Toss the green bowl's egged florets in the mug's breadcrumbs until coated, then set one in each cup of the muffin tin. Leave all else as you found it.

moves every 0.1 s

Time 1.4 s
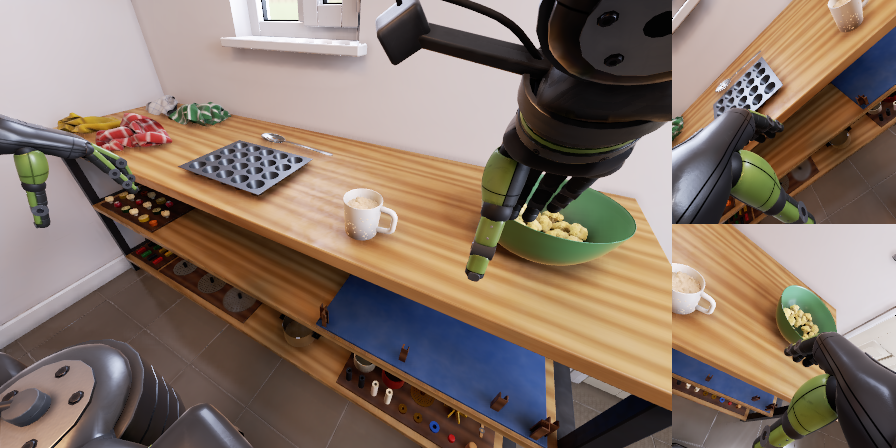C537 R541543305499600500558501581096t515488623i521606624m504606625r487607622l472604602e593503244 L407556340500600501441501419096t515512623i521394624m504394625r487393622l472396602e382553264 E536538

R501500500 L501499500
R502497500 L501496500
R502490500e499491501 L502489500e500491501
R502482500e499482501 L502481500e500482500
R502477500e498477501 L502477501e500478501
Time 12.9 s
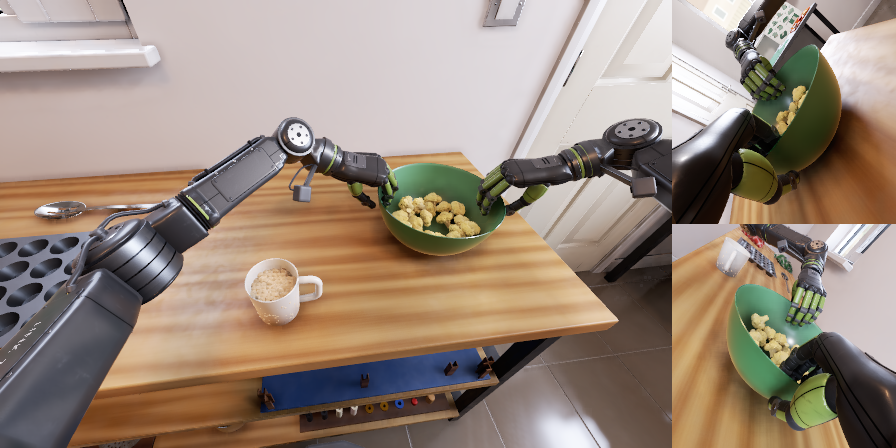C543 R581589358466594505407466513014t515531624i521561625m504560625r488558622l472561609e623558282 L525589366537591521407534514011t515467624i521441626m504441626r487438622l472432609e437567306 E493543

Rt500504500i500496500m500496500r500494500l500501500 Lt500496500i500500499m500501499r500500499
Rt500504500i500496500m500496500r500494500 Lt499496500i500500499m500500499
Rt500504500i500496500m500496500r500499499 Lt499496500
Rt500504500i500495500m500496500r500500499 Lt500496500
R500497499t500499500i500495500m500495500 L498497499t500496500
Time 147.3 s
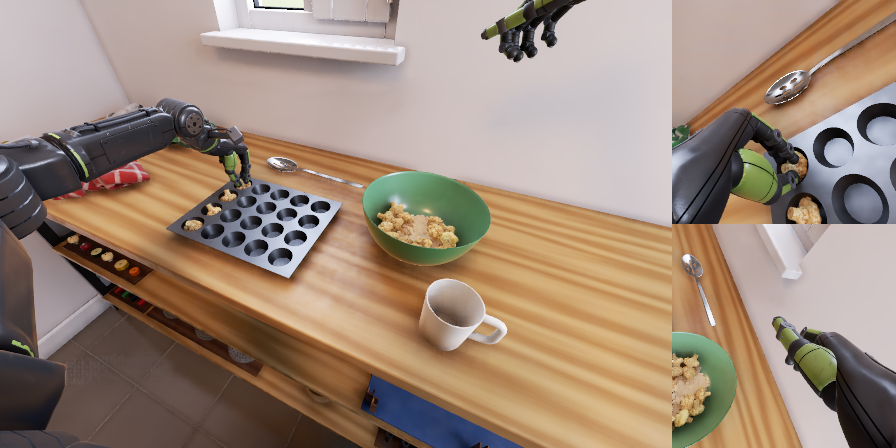C542 R573524366500600500475500597000t564596580i523581605m505584611r487578605l468569591e592513279 L441597404500600500469500405007t515467624i524448625m507441626r490457556l478458551e403545311 E515542

L501495498t500508500i500485500m500492500r500502503l500501504
L501493499t500504500i500488500m500494500r500502506l500501503
L502491499m500497500r500501504l501502506
L506488497500502500500i500498500r500500502l501500503
L514484492499506499500r500500502l500500503
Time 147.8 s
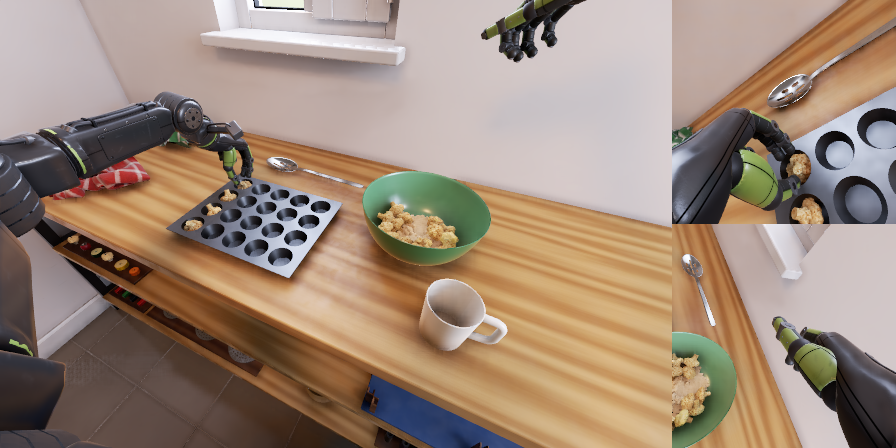C542 R573524366500600500475500597000t564596580i523581605m505584611r487578605l468569591e592513279 L442593404500600500468500405024t515473624i524434625m507434626r490459561l478460556e403544311 E515542

L524481488499509499500l500500502
L534482484499513498500r500500502e505493503
L542484480498516497500r500500502e507494504
L545486478498518497500r500500502l501500501e508497505
L546486478498518497500r500500502e511497507
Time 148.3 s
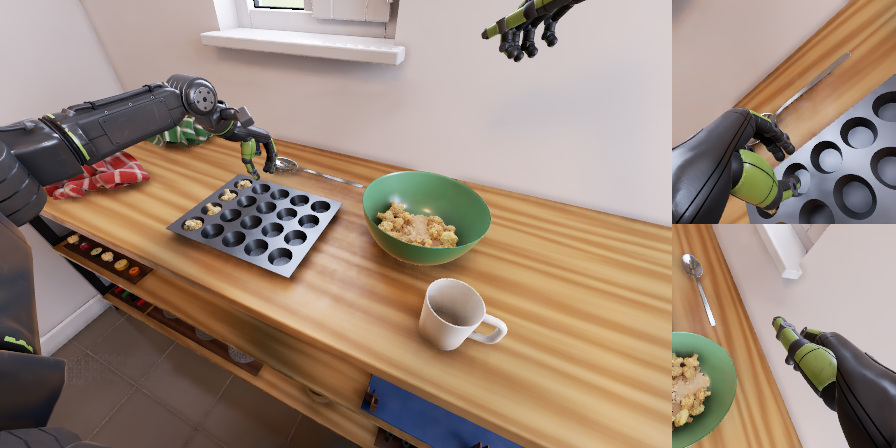C542 R573524366500600500475500597000t564596580i523581605m505584611r487578605l468569591e592513279 L461585395504600497444499417024t515473624i524434625m507434625r490459564l478460558e405541313 E515542

L546486479498518497500e513498508
L546487479498518497500l500501501e516498510
L545487478498518497500r500501501e517498510
L545486478498518497500e519499510
L546486478498518497500e523500512
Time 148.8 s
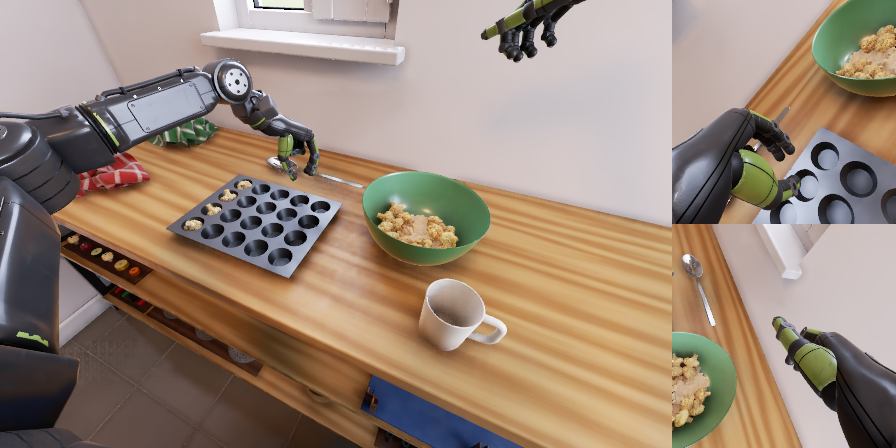C542 R573524366500600500475500597000t564596580i523581605m505584611r487578605l468569591e592513279 L486578383507599491419501441024t515473624i524434625m507434625r490460566l478461560e413539318 E515542

L546487479498517497500e526498512
L546487479498517496500e528498512
L546488478499518496500e530500512
L546491478499518497500e533503512
L546495478498518497500e536504511
